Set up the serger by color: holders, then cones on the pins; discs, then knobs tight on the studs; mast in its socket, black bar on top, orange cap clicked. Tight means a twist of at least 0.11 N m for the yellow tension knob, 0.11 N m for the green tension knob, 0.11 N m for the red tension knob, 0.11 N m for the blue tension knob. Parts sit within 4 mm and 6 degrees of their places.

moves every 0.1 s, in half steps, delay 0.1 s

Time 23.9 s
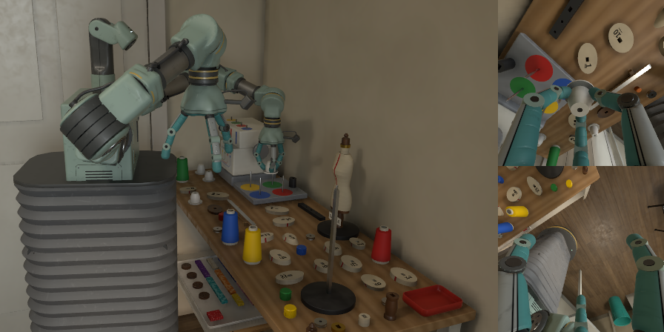C517 R480576507500600500439500421142t500418647i571541647m429541647e435552465 L525636685500600500514500401030t500521646i521487646m480488646e465559717

hold
hold
hold
hold
hold
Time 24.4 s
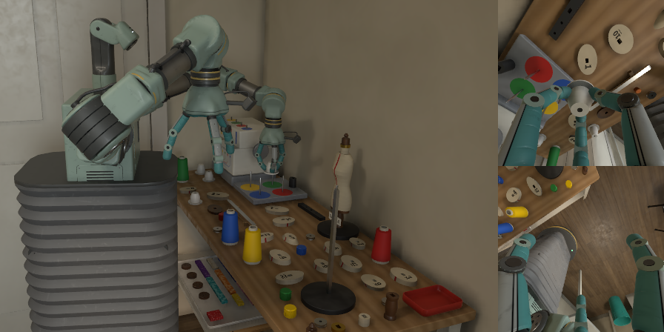C517 R480576507500600500439500421142t500418647i571541647m429541647e435552465 L525636684500600500514500401030t500521646i521487646m480488646e465559717

hold
hold
hold
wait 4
L501502532500492500500
L503506563500482500500
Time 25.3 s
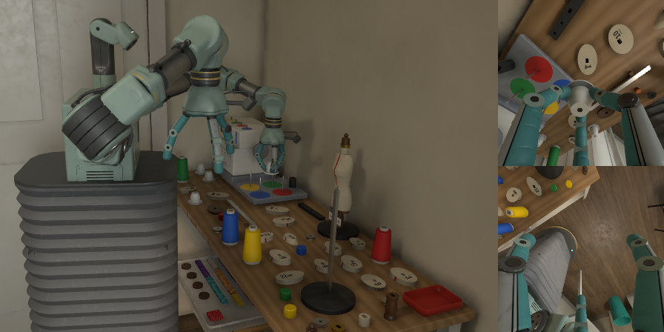C517 R480576507500600500439500421142t500418647i571541647m429541647e435552465 L525636684500600500514500401030t500521646i521487646m480488646e465559717

L507514605500470500500
L510518629500462500500
L511520643499458498500
L511520650499456498500
L511520650499456498500
